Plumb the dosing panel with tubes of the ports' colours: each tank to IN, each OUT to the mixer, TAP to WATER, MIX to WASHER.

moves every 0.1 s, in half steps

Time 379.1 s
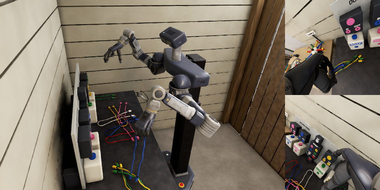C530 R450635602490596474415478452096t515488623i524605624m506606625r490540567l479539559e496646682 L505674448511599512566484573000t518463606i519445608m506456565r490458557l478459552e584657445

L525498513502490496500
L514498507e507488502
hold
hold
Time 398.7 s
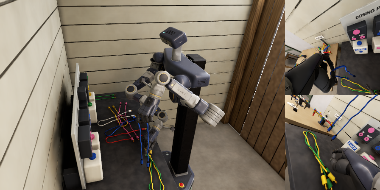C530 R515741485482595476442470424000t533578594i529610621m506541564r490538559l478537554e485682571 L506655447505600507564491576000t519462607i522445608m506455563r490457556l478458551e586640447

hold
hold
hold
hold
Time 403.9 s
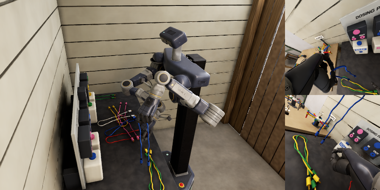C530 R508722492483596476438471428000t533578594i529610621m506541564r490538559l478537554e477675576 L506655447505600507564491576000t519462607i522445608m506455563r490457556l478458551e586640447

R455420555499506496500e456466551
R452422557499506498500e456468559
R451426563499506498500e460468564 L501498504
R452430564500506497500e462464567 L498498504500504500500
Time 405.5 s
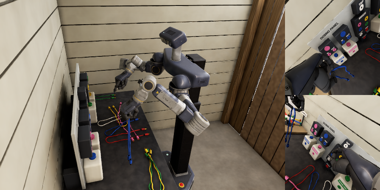C530 R465669557487596475424474440000t533578594i529610621m506541564r490538559l478537554e468659651 L484661461508600501599492512000t519462607i522445608m506455563r490457556l478458551e569650441

R462462593500506497500e552518585 L465510527500538500500
R463464595500506497500e554520572 L465510527500538500500
R464468597497506497500e558528561 L465510527500536500500
R467472597497508497500e559530560 L465510527500536503500
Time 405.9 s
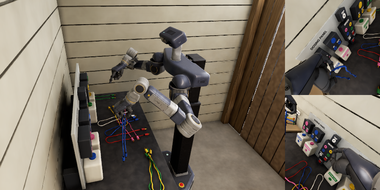C530 R458663575488596475422475443000t533578594i529610621m506541564r490538559l478537554e480664668 L477664466509600499599491487000t519462607i522445608m506455563r490457556l478458551e560653441

R471478598499508496500 L464510526500536503500
R474482596499508496500 L464510526500536500500
R479486586499508496500 L465510527500538500500
R484490574499508496500 L465510527500538500500
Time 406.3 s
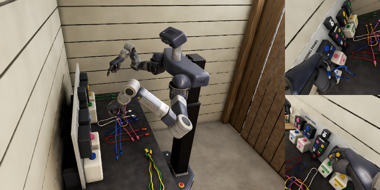C530 R451658597490596474417477449000t533578594i529610621m506541564r490538559l478537554e492670677 L468667472508600497589492456000t519462607i522445608m506455563r490457556l478458551e549655442

R490496550497508497500 L465510524500536500500e454498508
R496498530e519500510 L465510524498536501500
R500498513e511496507 L465510524498536501500
Re503496500 L471512522501536502500
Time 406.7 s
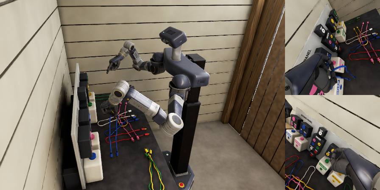C530 R450658603490596473415477452000t533578594i529610621m506541564r490538559l478537554e497672680 L461669477507600494576491435000t519462607i522445608m506455563r490457556l478458551e539655444

L487514506501528502500
L504514486500520500500
L528516462500512500500
L547518447
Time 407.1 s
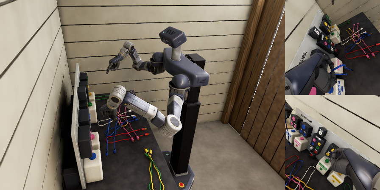C530 R450658603490596473415477452000t533578594i529610621m506541564r490538559l478537554e497672680 L462673473505600494564492423000t519462607i522445608m506455563r490457556l478458551e537658444

L554524440
L553530439
L550536441
L547542447e550524497
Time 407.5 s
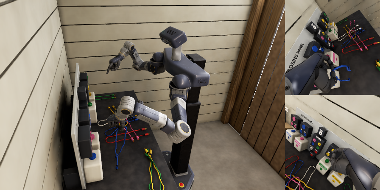C530 R450658603490596473415477452000t533578594i529610621m506541564r490538559l478537554e497672680 L473680459505600494564492424000t519462606i522445608m506455563r490457556l478458551e549665443

L547546447
L547548447499500498500
L545550451
L542554454
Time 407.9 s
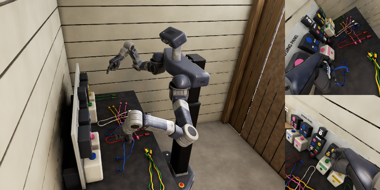C530 R450658603490596473415477452000t533578594i529610621m506541564r490538559l478537554e496672680 L482690449506600494564491424000t519462606i522445608m506455563r490457556l478458551e559671443

L539558456
L537562458e533528511
L536564459e530524511
L536564459e526524512
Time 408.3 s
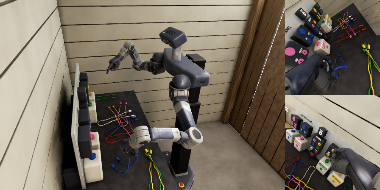C530 R450658603490596473415477452000t533578594i529610621m506541564r490538559l478537554e496672680 L490706438506600494564492424000t519462606i522445608m506455563r490457556l478458551e567678446

L534566463e522526513
L532568467e516526513
L528570468e515526514
L525572471e509524513
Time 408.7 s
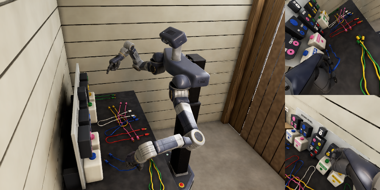C530 R450658603490596473415477452000t533578594i529610621m506541564r490538559l478537554e496672680 L497722431506600494564492424000t519462606i522445608m506455563r490457556l478458551e571684449

L525574474e507524515
L523574475e505522512
L521572479
L517570483
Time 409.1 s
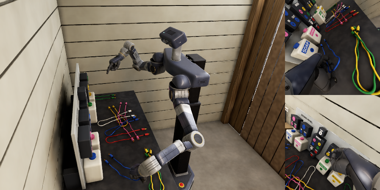C530 R450658603490596473415477452000t533578594i529610621m506541564r490538559l478537554e496672680 L502738425506600494564492424000t519462606i522445608m506455563r490457556l478458551e572689452

L512562487
L509554492
L508546493t500494496i499506496m500501503r500501502l500501501
L508538493t499499498i498501498m500502507r500502507l501502505
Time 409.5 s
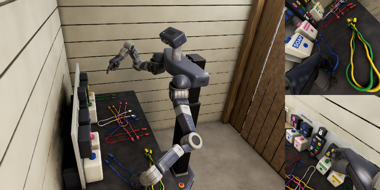C530 R450658603490596473415477452000t533578594i529610621m506541564r490538559l478537554e496672680 L503750423506600494564491423000t519462606i521445608m506455564r490458557l478458551e571693454

L505526496t499511500i497489500m500500508r500502506l501503506
L504516499t499509501i498494500m500501508l501502507
L503506500t499511500i497487500m500500506r500500502
Lt498513501i497485500r500500502l500500502
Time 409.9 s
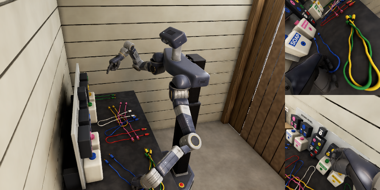C530 R450658603490596473415477452000t533578594i529610621m506541564r490538559l478537554e496672680 L504753422506600494564491424012t517473606i518434607m506457574r490459563l479461559e570694455

Lt499511500i498487500m500500501r500500502l500500501
Lt499507500r500500502
Lr500500502
hold
L501498502
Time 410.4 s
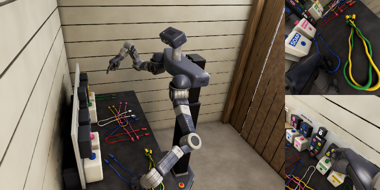C530 R450658603490596473415477452000t533578594i529610621m506541564r490538559l478537554e496672680 L504753422506600493564491424027t516482606i516424608m506457574r490459565l478461559e570694455

L500496506
L495488510e503494497
L490480516
L484474521
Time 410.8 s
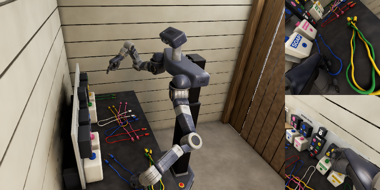C530 R450658603490596473415477452000t533578594i529610621m506541564r490538559l478537554e496672680 L502750425506600493564491424027t516482606i516424608m506457574r490459566l478461559e571693454

L484474524
L490482516
hold
hold
hold
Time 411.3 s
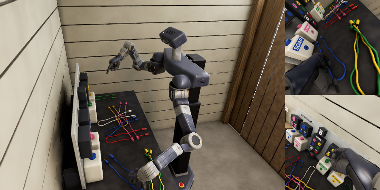C530 R450658603490596473415477452000t533578594i529610621m506541564r490538559l478537554e496672680 L500748427506600493564491424027t516482606i516424608m506457574r490459566l478461559e571694454

hold
hold
L500498500
R501500502
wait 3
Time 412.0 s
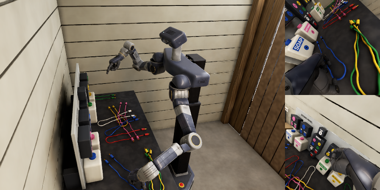C530 R450658603490596473415477452000t533578594i529610621m506541564r490538559l478537554e496672680 L500748427506600493564491424027t516482606i516424608m506457574r490459566l478461559e570693454

L498494504
L495490507
L497492505
hold
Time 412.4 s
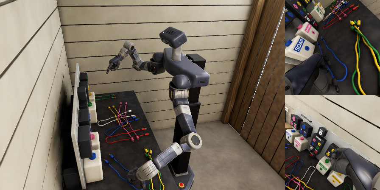C530 R450658603490596473415477452000t533578594i529610621m506541564r490538559l478537554e496672680 L499746428506600493564491424027t516482606i516424608m506457574r490459566l478461559e570693454

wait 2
Lt501502504i500497506m499500504
Lt502509513i501488515m499495523
Lt503519516i503477516m498476542
Lt501526512i506477510m499445544
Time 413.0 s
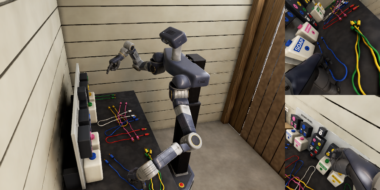C530 R450658603490596473415477452000t533578594i529610621m506541564r490538559l478537554e496672680 L499746428506600493564491424055t519496621i518405624m504445608r490459566l478461559e570693454

Lt498521504i506484502m499449528
Lt497511500i505494499m503463508
Lt497504499m502482500
Li501499500
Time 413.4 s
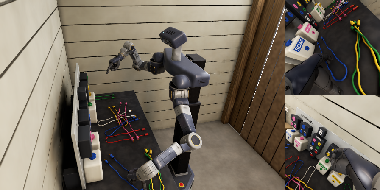C530 R450658603490596473415477452000t533578594i529610621m506541564r490538559l478537554e496672680 L499746428506600493564491424096t515512623i523395624m506396625r490459566l478461559e570693454

hold
L503498503
L501492504
L500482503
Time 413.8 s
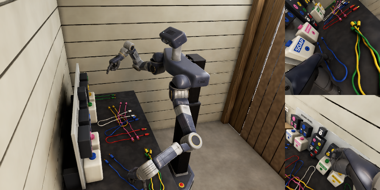C530 R450658603490596473415477452000t533578594i529610621m506541564r490538559l478537554e496672680 L499745428506600493564491424096t515512623i524394624m506394625r490459566l478461559e571693454

L500468503
L501458504
L500452506
L498454504e502480487
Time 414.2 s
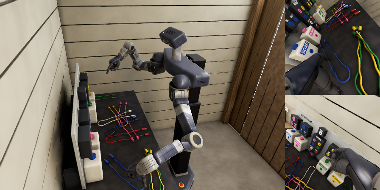C530 R450658603490596473415477452000t533578594i529610621m506541564r490538559l478537554e496672680 L498736429506600493564491424096t515512623i524394624m506394625r490459566l478461559e571691453

L501466504e502482490
L500478503
L500490503
hold
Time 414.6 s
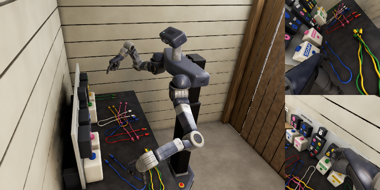C530 R450658603490596473415477452000t533578594i529610621m506541564r490538559l478537554e496672680 L498733429506600493564491424096t515512623i524394624m506394625r490459566l478461559e572689452

hold
hold
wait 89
R502502511500498500500 L494490505500496500500t500497501i500503501m500504500
R498506525498492501500 L484482509503490500500t500493501i500507501
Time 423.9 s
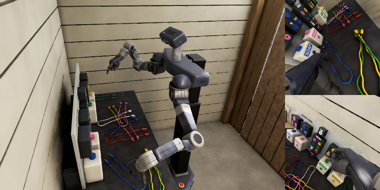C530 R450658603490596473416478451000t533578594i529610621m506541564r490538559l478537554e497673680 L498732430506600494565491424096t515512623i524395624m506394625r490459566l478461559e572689452

R495510549498486501500 L472474516504480499500m500505500
R492514570498484504500 L460470524504472499500t500493501i500506500m500505500
R489520586498484504500 L452468533506468500500i500504500m500505500
R487522593497484503500 L447470537506464500500t500494500i500505500m500505500
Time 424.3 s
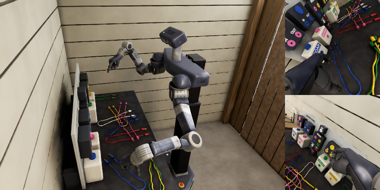C530 R448662620491595470423475441000t533578594i529610621m506541564r490538559l478537554e504682680 L488725436507600499580494440085t515503625i523404625m506402625r490459566l478461559e569689451

R488522594498484501500e534524503 L446470541506464500500i500505500m500505500e486502499
R487522593500484503500e528514505 L444472542506464500500t500496500i500505500m500505500e485500497
R487520590500484503500e518508503 L444476545507464502500t500495500i500505500m500505500e480504498
R489520586498484501500e511502504 L444480545507464502500t500495500i500505500m500505500
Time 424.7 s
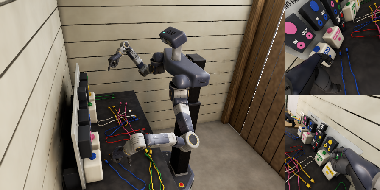C530 R445667640494594468431472433000t533578594i529610621m506541564r490538559l478537554e511686680 L475720445506600506593496464073t515497624i523410625m506408625r490459566l478461559e566690451

R491518576497484503500e509492508 L447482543507464502500t500495500i500505500m500505500
R492514562498486504500e513480515 L451484542507464502500t500495500i500505500m500509500
R495508544500490503500e509480513 L456488541505464503500t500495500i500505500m500505500
R498504525500492500500e501486507 L459494535505464503500t500492500i500505500m500508500
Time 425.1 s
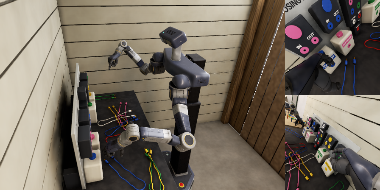C530 R443670651495594466438470427000t533578594i529610621m506541564r490538559l478537554e513683683 L465717453503599511599498487061t515492624i523416625m506415625r490459566l478461559e561691452

R501502510 L465498530507464505500t500496500i500505500
L472502526507464505500t500493500i500505500m500508500
L480506523505464503500t500496500i500505500
L485510516504464505500t500493500i500508500m500505500
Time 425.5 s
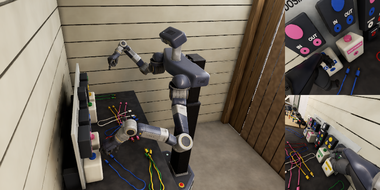C530 R443670652496594466439470426000t533578594i529610621m506541564r490538559l478537554e513683683 L457718460496599516598501518046t515484624i523423625m506424625r490459566l478461559e558694454

L490514513504464505500t500497500i500505500m500505500
L495516510504464505500t500493500i500505500m500505500e502522517
L501520504504464505500t500496500i500505500m500505500e506524519
L506524500504464505500t500496500m500505500e510530523
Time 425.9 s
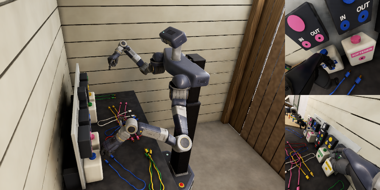C530 R443670652496594466439470426000t533578594i529610621m506541564r490538559l478537554e513683683 L456722462488598516590503544033t515478624i523430625m506429625r490459566l478461559e559700458

L510528497502464506500t500496500i500505500m500505500e510534531
L515532495502466506500t500496500e514536535
L515538495502468506500m500501500
L515544495501474504500t501490498i500505499m500505499r500500498l501499498
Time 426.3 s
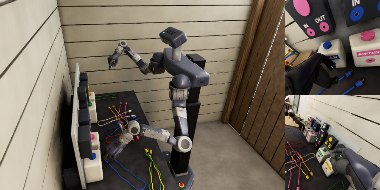C530 R443670652496594466439470426000t533578594i529610621m506541564r490538559l478537554e513683683 L458729461481597515577506563026t515474625i523434625m506433625r490459566l478461559e562708466

L511546498500484503500t500499500i501500500m501500500r500500501l501500500
L507544502500492500500i500499500r500500501
L503534503500496500500
L500520503m500499500
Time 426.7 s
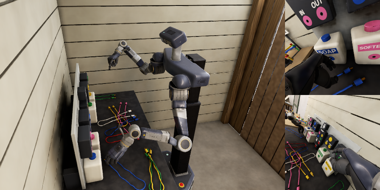C530 R443670652496594466439470426000t533578594i529610621m506541564r490538559l478537554e513683683 L459738461479597513571507570024t515473624i523434625m507434625r490460566l479461559e564713473

L501510502
hold
L502498499
hold
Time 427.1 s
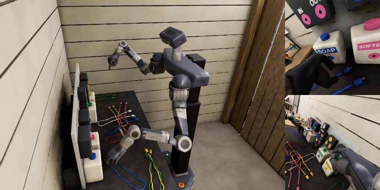C530 R443670652496594466439470426000t533578594i529610621m506541564r490538559l478537554e513683683 L458739461479597513571507570024t515473624i523434625m507434625r490460566l479461559e564714474

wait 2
R503498497
L503500497e501494492
Le501494492
hold
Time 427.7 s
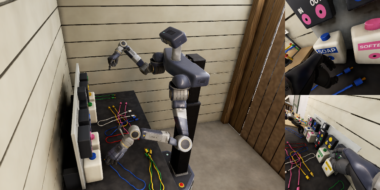C530 R443670652496594466439470426000t533578594i529610621m506541564r490538559l478537554e513683683 L458739461479597513571507570024t515473624i523434625m507434625r490460566l479461559e565713473

hold
L497504505t500499500
L491512511501500502500
L483520517503502503500i500501500m500501500
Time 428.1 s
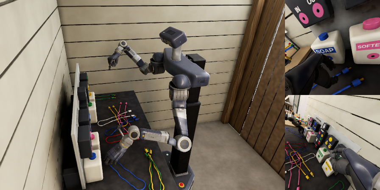C530 R443670652496594466439470426000t533578594i529610621m506541564r490538559l478537554e513683683 L457741463478597514571507570024t515472624i523434625m507434625r490460566l479461559e564714473

L477526522
L477528522501500504500
L482528518
L489524512501500502500
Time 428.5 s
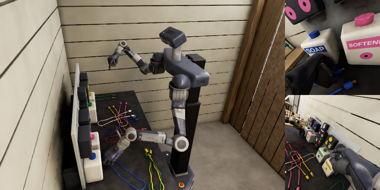C530 R443670652496594466439470426000t533578594i529610621m506541564r490538559l478537554e513683683 L452747467476596515572507569023t515472624i523434625m507434625r490460566l479461559e561716476

L497520505
L501516502
L503510500
L502506499
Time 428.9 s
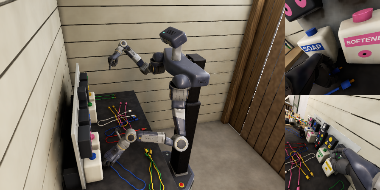C530 R443670652496594466439470426000t533578594i529610621m506541564r490538559l478537554e513683683 L451749468476596515572507569022t515472624i523434625m507434625r490460566l479461559e561716477

hold
hold
L502506499t500496500i500503500m500504500
Li500504500
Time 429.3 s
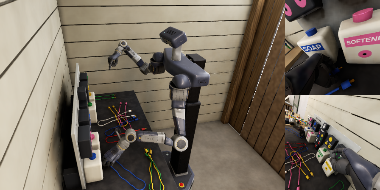C530 R443670652496594466439470426000t533578594i529610621m506541564r490538559l478537554e513683683 L451749468476596515572507569020t515471624i523436625m507436625r490460566l479461559e561716477

Lt500495500i500504500m500505500
Lt500495500i500505500m500505500
Lt499495500i500505500m500505500
Lt499495500i500505500m500505500
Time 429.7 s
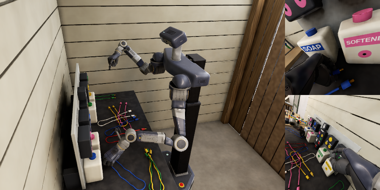C530 R443670652496594466439470426000t533578594i529610621m506541564r490538559l478537554e513683683 L451749468476596515572507569012t516468625i524441626m507441625r490460566l479461559e561716477

Lt499499500i500501500m500505500
Lt500491497i500503498m499503498r500500499
Lt501483494i499507497m499506497r500500497l500500498
Lt502476490i498510496m499508495l500500497
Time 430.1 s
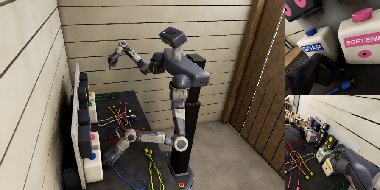C530 R443670652496594466439470426000t533578594i529610621m506541564r490538559l478537554e513683683 L451749468476596515572507569009t516467625i524442625m506443625r490460565l479461559e561716477

Lt502478492r500500497
L503500497r500500497l501499497
L503494497r500500497
L503480497r500500497l501499498
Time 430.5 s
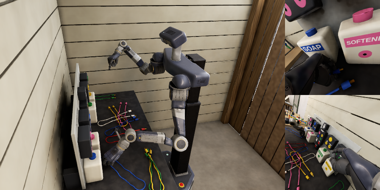C530 R443670652496594466439470426000t533578594i529610621m506541564r490538559l478537554e513683683 L451749468476596515572507569008t516465624i523441625m506443624r490460561l479460555e561716477

L503466500t501485495i499508498m500506498r500500497l500500498e496488483
L503456500l500500498
L503450500r500499497l500500498
L503458500m499507497l500499498
